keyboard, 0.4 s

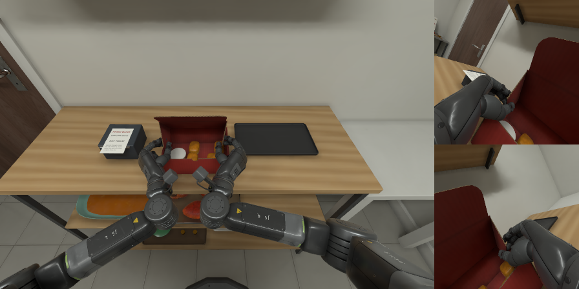R 21 452 422, -30 24 92, 87 -33 37, 8, tips 17 34 125, 24 61 127, 7 52 125, -10 44 56, -22 42 51. L -164 459 422, 28 22 93, 88 33 -34, 0, tips 20 -40 124, 26 -58 127, 7 -50 125, -10 -44 56, -22 -42 51. Base. Head 0 46. Camera 555, 0 74 68, 100 0 0

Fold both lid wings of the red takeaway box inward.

R> z43 thumb -2 -20 -1 index -1 24 -4 middle 0 25 0 ring 1 -3 9 little 1 -2 6
